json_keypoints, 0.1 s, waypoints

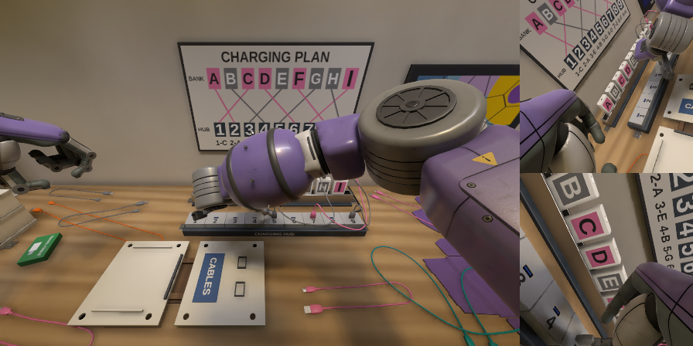R 584 -25 86, 7 -61 -79, 99 -2 10, 12, tips 15 28 125, 16 66 126, 6 44 74, -10 40 66. L 462 340 252, 0 0 -100, -79 61 0, 15, tips 17 -26 107, 17 -68 108, 6 -43 74, -10 -40 66. Base. Head 0 33. Camera 200 0 442, 84 0 -54, 0 -100 0
{"right": {"points": [575.7, 48.4, 179.8, 568.0, -25.0, 83.8, 600.3, -25.6, 87.2], "thumb": [15.0, 27.6, 124.6], "index": [15.6, 66.2, 126.0], "middle": [5.9, 44.0, 74.3], "ring": [-9.9, 40.3, 66.2]}, "left": {"points": [462.4, 340.5, 372.1, 448.1, 350.8, 252.1, 476.0, 329.4, 252.1], "thumb": [17.3, -25.5, 106.7], "index": [17.1, -68.1, 107.9], "middle": [6.4, -43.3, 73.9], "ring": [-9.8, -40.2, 65.6]}, "base": [0.0, 0.0, 0.000], "head": [-0.001, 0.571]}

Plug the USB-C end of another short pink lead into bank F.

{"right": {"points": [575.3, 52.2, 259.4, 567.5, -20.7, 163.0, 599.4, -21.5, 166.3], "thumb": [15.2, 27.5, 124.6], "index": [15.4, 66.5, 126.0], "middle": [6.1, 43.7, 74.6], "ring": [-9.9, 40.2, 66.4]}, "left": {"points": [462.4, 340.6, 372.0, 448.4, 350.6, 252.0, 475.7, 329.6, 252.0], "index": [17.7, -67.7, 107.8], "middle": [6.4, -43.3, 72.8], "ring": [-9.8, -40.4, 65.3]}, "base": [0.1, 0.6, 0.000], "head": [-0.005, 0.572]}
